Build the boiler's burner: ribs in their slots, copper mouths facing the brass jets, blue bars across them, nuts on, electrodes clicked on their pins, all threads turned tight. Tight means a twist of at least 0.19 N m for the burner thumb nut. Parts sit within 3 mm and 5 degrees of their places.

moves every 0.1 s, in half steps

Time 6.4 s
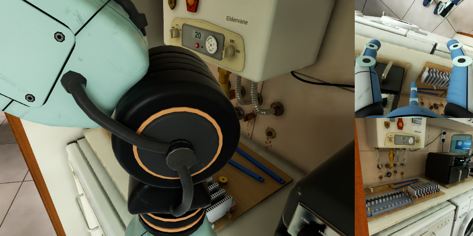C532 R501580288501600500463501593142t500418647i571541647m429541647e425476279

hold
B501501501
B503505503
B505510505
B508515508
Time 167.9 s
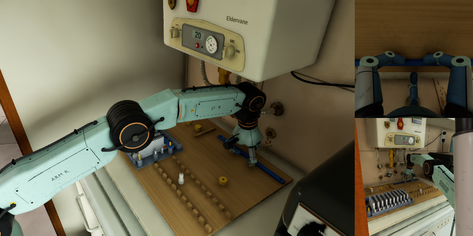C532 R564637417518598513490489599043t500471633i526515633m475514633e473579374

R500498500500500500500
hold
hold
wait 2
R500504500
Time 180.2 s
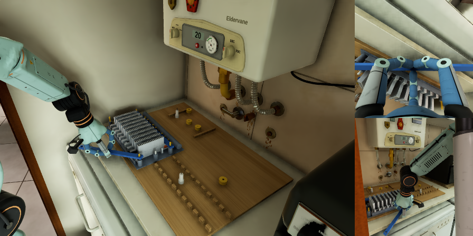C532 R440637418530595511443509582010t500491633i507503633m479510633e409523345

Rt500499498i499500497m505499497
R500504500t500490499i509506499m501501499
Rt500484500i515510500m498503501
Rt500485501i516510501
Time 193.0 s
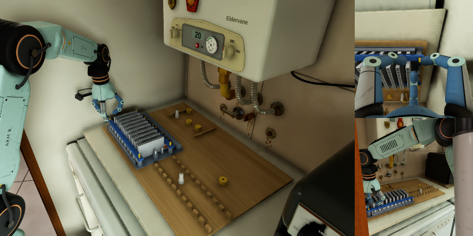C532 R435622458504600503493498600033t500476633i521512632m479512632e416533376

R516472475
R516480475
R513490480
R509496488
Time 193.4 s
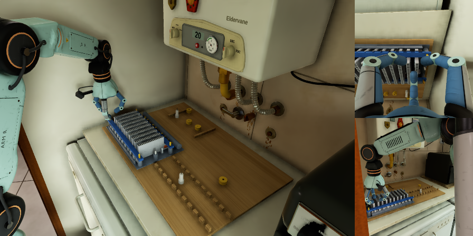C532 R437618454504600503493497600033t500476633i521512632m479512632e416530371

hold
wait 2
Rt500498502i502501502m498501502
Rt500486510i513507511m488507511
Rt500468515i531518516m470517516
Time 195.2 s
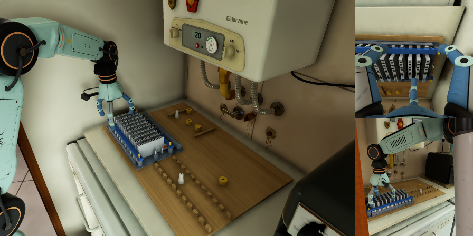C532 R445618448504600502490498600111t500435647i554531647m446531647e417530369

R549500466498496501500t500506500i490494500m510494500
R549500466500496502500t500507500i490494500m510494500
R549500466500496502500t500508500i490494500m510494500
R551498467500496502500t500508500i490494500m510494500
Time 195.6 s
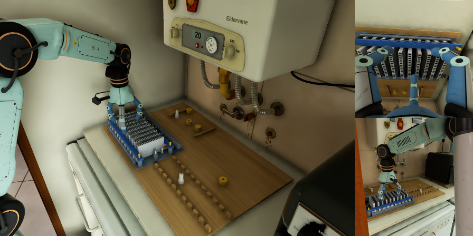C532 R454618442502600502488498599089t500442647i543525647m457525647e418529366

R549498468500496502500t500508500i490494500m510494500
R549500468500496502500t500509500i490494500m510494500
R547500468501496502500t500509500i489494500m511494500
R549500466502496500500t500512500i489494500m511494500
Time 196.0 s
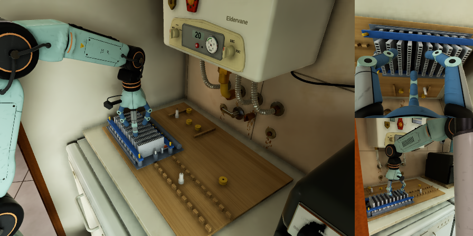C532 R465618435500600502485498599063t500453647i531518647m469518647e420529364

R549500466500496500500t500512500i490494500m510494500
R551500467500496502500t500512500i495497500m505497500
R551500467500496502500t500513500i496498500m504498500
R549500466500496502500t500504499i498499499m503499499
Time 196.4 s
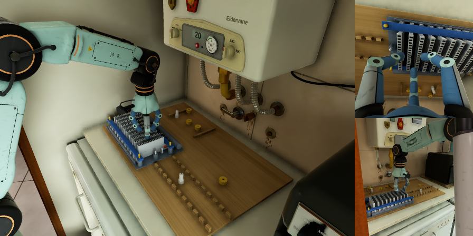C532 R477618427498600503481497598037t500471647i522513647m478513647e422530363

R549500466500496502500t500503499i493496498m507496498
R549500466500496502500t500505500i499499500m501499500
R549500466500496502500t500504500i498499499m502498499
R549502466500496500500t500506498i494497497m505497497
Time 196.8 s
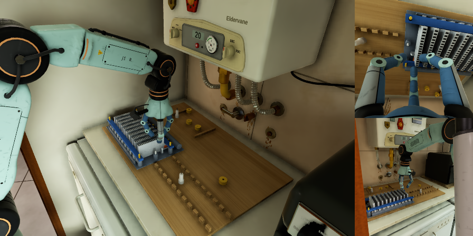C532 R488618419496600503478497598029t500475646i518511646m482510646e426531364

R549506468500496498500t500501500i502501500m498501500
R549508468500494498500i503502502
R547512466499494498500
R547512466499496496500i502501501
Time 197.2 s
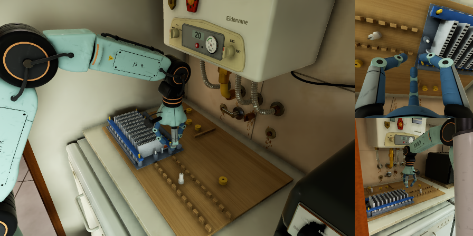C532 R498620412497600503474497597031t500476646i520512647m480511646e430533364

R547512468499496496500m499501501
R547512468499496496500
R547512468499496496500
R549512468499496494500
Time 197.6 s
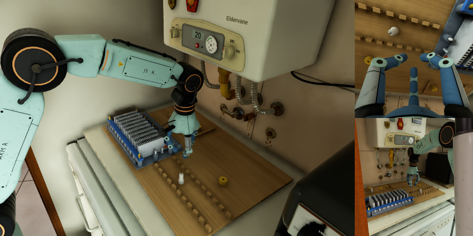C532 R508622405500600502471498596032t500475646i520512647m479512647e435535364

R549514468499496496500
R547514468499496496500
R547514468499494496500
R547512468499494496500
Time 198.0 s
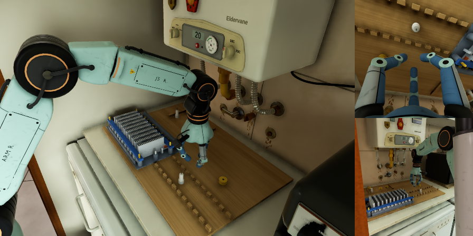C532 R517625399503600502468499595032t500475646i520512647m479512647e440538364

R547512466499496496500
R549512466499496496500
R548514470500494498500
R549514475500494500500
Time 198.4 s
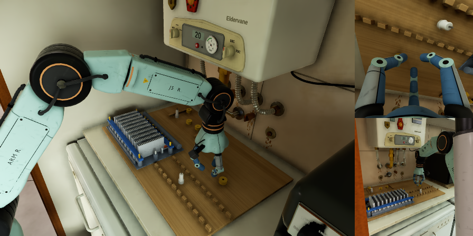C532 R529628391504600502464500593032t500475646i520512647m479512647e447542363

R548514479498494501500
R543512481497494505500
R534510487499494506500
R522508493
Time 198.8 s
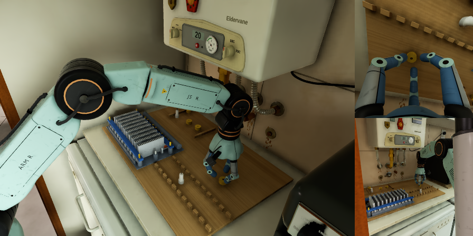C532 R538630388501600501460500591032t500475646i520512647m479512647e456549363

R511504496500498502500
hold
hold
hold
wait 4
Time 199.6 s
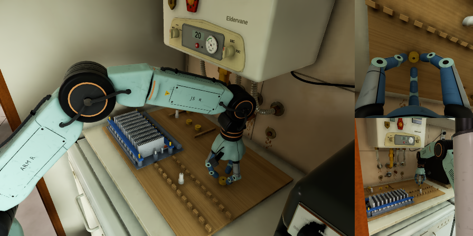C532 R539631387500600500459500591032t500475646i520512647m479512647e457550363

R500504500
R499510498
R499518498
R499520498
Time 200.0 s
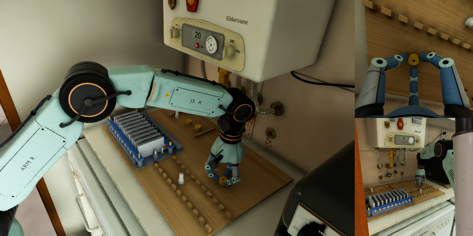C532 R538633387500600500459500591032t500475646i520512647m479512647e458551363

R500516500
R500510500
R500506500
hold
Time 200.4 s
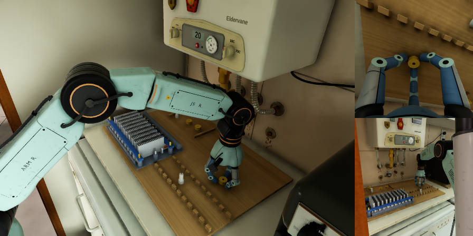C532 R538635387500600500459500591032t500475646i520512647m479512647e458551363

hold
Rt500504500i496497500m505497500
hold
Rt500504500i496498500m505497500
Rt500504500i495498500m505497500
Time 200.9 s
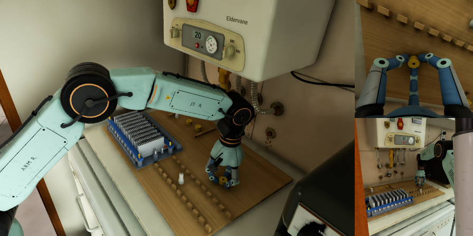C532 R538635387500600500459500591024t500479646i517510647m483510647e458551363

Rt500504500i495498500m501499500
Rt500502499i497498498m504498498
Rt500507496i490494494m511494494
Rt500509495i487492492m515492492
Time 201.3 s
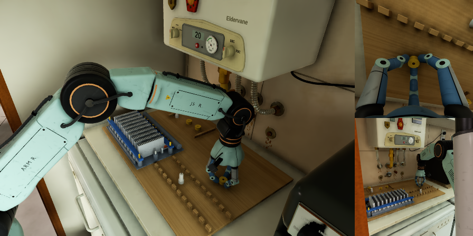C532 R538635387500600500459500591021t500481646i516509647m484509647e458551363

hold
Ri488493494m513493494
hold
hold
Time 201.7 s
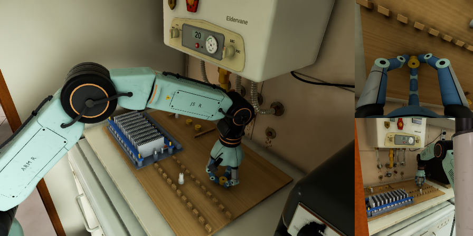C532 R538635387500600500459500591020t500481646i516508646m485508647e458551363

R494494501
R485488505
R462482512
R440478519500498500500
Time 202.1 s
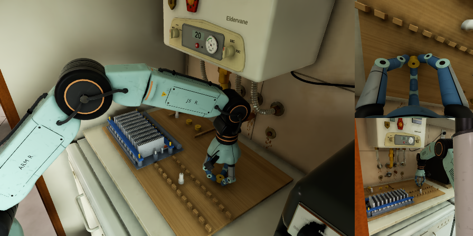C532 R536634388500600500459500591020t500481646i516508646m485508647e454548363

R416472525500496500500t500509496i487493493m513493493
R401472528500496500500
R394474531500496500500
R396476531500496502500t500511495i485492492m515492491
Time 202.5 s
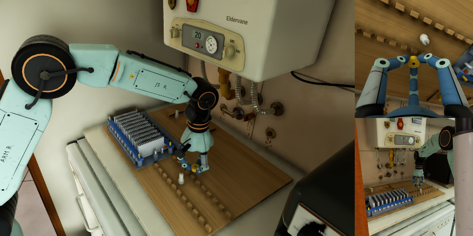C532 R514628394501600500457500590020t500481646i516508646m485508647e438536362

R397476529t500512495i483491491m517491491
R397478529500498502500t500513494i483491490m517490490
R392476530
R393478528
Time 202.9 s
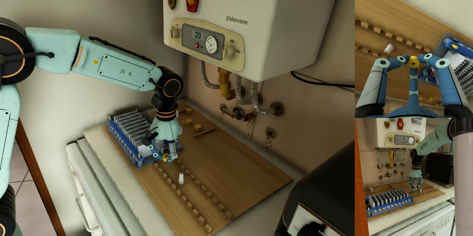C532 R491623400501600500455500589019t500482646i515508646m485508646e422528358

R402480524
R419482522
R443488515
R467492511
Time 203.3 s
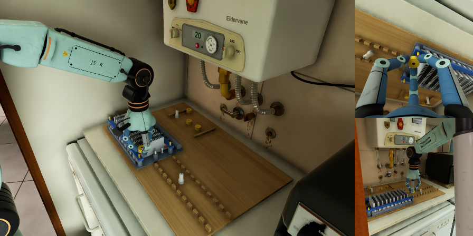C532 R474619405501600500455500589019t500482646i515508646m485508646e412525352

R485496505t500510495i485492492m515493492
Rt500508497i488493494m512494494
hold
R502500500
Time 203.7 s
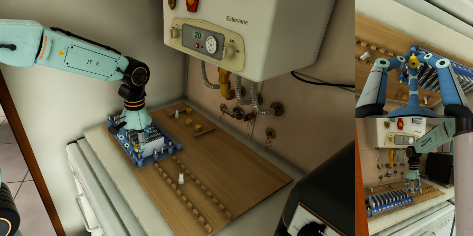C532 R471619405500600500455500589020t500481646i516508646m485508646e412524351

Rt500509496i488494494
hold
hold
R501506502498500500500
R501514502
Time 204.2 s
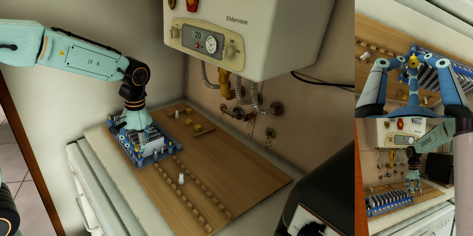C532 R472619406500600500455500589020t500481646i516508646m485508646e412525352

R501516502
R500512500
R500508500
R500506500
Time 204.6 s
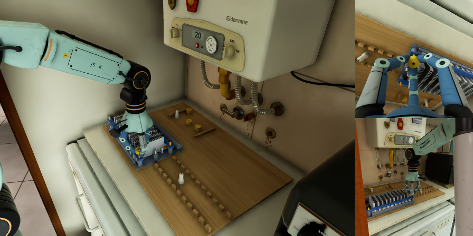C532 R472622406500600499455501589020t500481646i516508646m485508646e413525352

R500506500
R500506500
R500508500
R500510500t500510495i487493493m513494493
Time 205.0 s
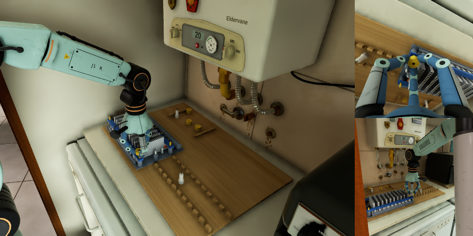C532 R472623406500600500455501589020t500481646i516508646m485508646e414525353

R500512500t500509496i488494494m512494494
R500510500
hold
Rt500509496i486493493
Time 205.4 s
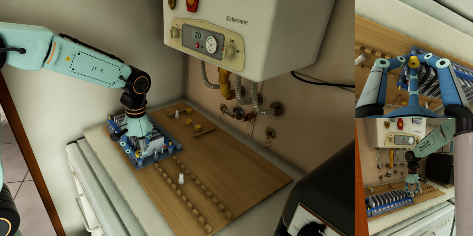C532 R472625406500600500455501589020t500481646i516508646m486508646e414525353

Rt500511495i485492492m514492492
Rt500509496i486493493m512493493
R502502500500504500500t500512495i484492491m515492492
R502502500500532500500t500509496i487494493m511494494
R502502500500562500500t500510495i485493492m513493493
R502502500500574500500t500511495i483492491m514491492
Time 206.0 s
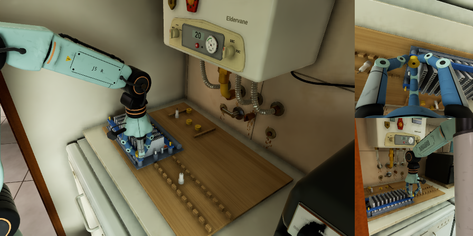C532 R472625406500600500477500597020t500481646i516508646m486509646e414525353

R502502500498578500500t500513494i481491490m515490491
R502502500498578500500
R502502500500572500500t500510496i486493493m512493494
R502502500500546500500t500503499i495498498m504498498
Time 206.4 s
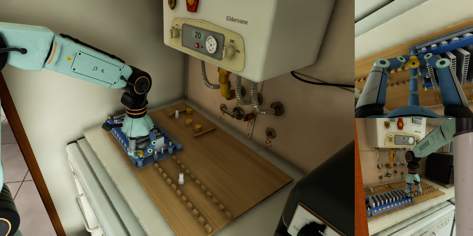C532 R472625406500600499527501596019t500481646i516508646m486508646e414525354

R500498500t500499500i501501500m499501500
R500480500504502501500
R498462500508492500500t500501499i497500499m502499499
R499468498506456499500t500506498i492497497m507496497
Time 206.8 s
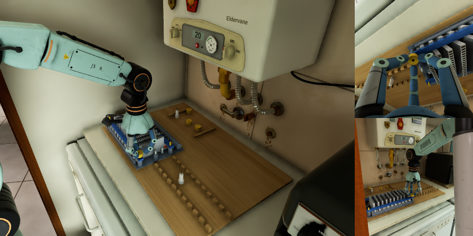C532 R472621406500600502538498593022t500480646i517509646m485509646e412525352

R498490500504418499500t500509497i488494495m511493495
R500500500502398499500t500510496i487493493m513492493
R500500500501394496500t500500502i501501503m499500503
R500500500501394496500t500498504i503502505m497502505
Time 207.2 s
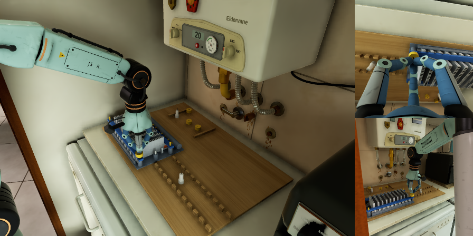C532 R472620405499600504480496598001t500489643i507503642m494502642e412524351

R500500500501398496500t500499503i502502504
R500500500501396496500t500503501i499500501
R500500500501394496500t500504498i495497497m505497497
R500500500501396496500t500509496i488493493m512494493
